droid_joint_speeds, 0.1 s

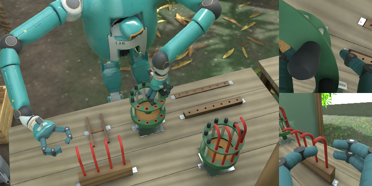R joints 70 80 -86 72 46 39 136, 658 -388 226, 81 58 -10, 59 -81 0, 26, tips 0 -22 130, 12 21 130, -12 21 130. L joints 109 41 -97 92 102 -69 -3, 480 49 146, 0 -1 -100, -30 95 -1, 56, tips 0 37 146, 12 -36 146, -12 -36 147. Torso joints 465. Base. Camera 1363 -259 1273, -63 16 -76, 28 96 -4

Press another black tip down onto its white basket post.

[0.00, -0.04, -0.02, -0.06, -0.02, 0.02, 0.03, 0.80, 0.000, 0.000, 0.000, 0.000, 0.000, 0.000, 0.000, 0.000, 0.000, -0.12, -0.10, 0.12, -0.44, 0.03, -0.12, -1.04, 0.55, 0.000, 0.000, 0.000, 0.000, 0.000, 0.000, 0.000, 0.000, 0.000, 0.002, 0.000, 0.000, 0.00]
